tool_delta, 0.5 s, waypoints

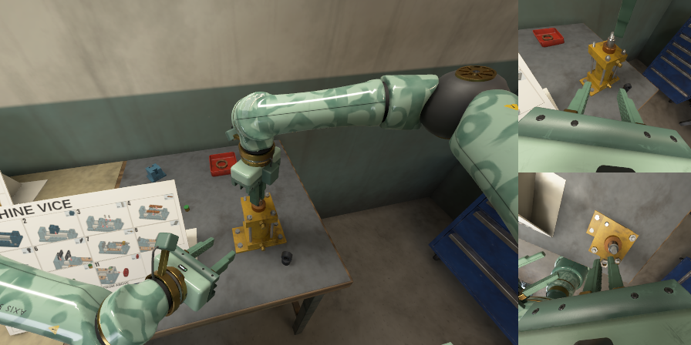R -4 401 339, 0 100 -1, 60 1 80, 12. L -86 448 228, 47 49 74, 84 0 -54, 48. Base. Head -13 44. Camera 621, 0 69 72, 100 0 0

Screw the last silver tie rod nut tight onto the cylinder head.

R553517516499500447496 L500500500 B500500500
